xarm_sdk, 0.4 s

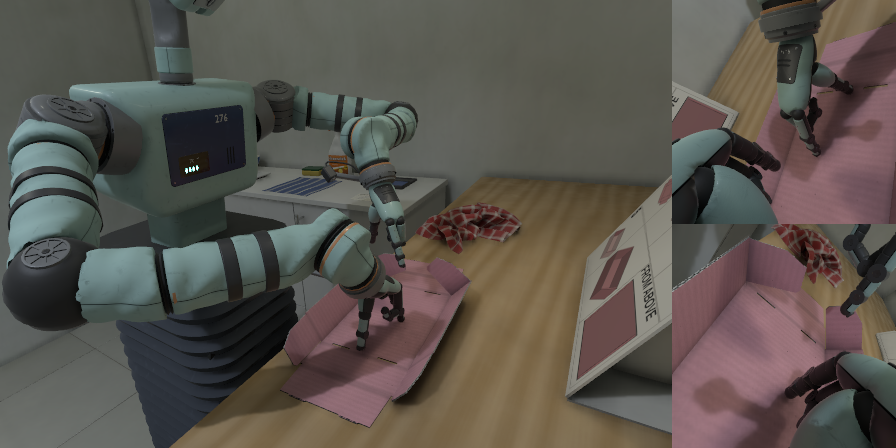R 498 -46 12, 0 -1 -100, 22 97 -1, 58, tips 13 -10 103, 13 84 105, 5 37 62. L 452 63 92, -8 5 -100, -85 52 9, 60, tips 13 10 103, 13 -88 104, 5 -37 63. Base. Camera 746 -498 376, -54 77 -34, 83 55 -8
right.set_servo_cartesian([498.4, -46.4, 12.1, -179.5, 0.0, 167.1])
right.set_gripper_position(615)
right.move_thumb(12.8, -10.4, 103.3)
right.move_index(12.9, 84.3, 105.1)
right.move_middle(4.7, 36.6, 62.5)
left.set_servo_cartesian([451.7, 63.4, 92.2, 174.6, -0.2, -121.8])
left.set_gripper_position(634)
left.move_thumb(13.2, 10.1, 103.3)
left.move_index(12.6, -88.4, 103.9)
left.move_middle(5.2, -36.9, 62.9)
base.move(0.0, 0.0, 0.0)

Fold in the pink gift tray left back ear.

right.set_servo_cartesian([498.2, -48.6, 6.5, -178.1, 0.0, 167.0])
right.set_gripper_position(461)
right.move_thumb(12.5, -10.0, 103.6)
right.move_index(13.6, 73.3, 107.0)
right.move_middle(4.7, 36.6, 62.4)
left.set_servo_cartesian([422.2, 55.7, 63.1, 170.0, -0.1, -108.0])
left.set_gripper_position(639)
left.move_thumb(12.9, 10.6, 103.1)
left.move_index(12.6, -88.1, 103.9)
left.move_middle(5.2, -36.0, 62.3)
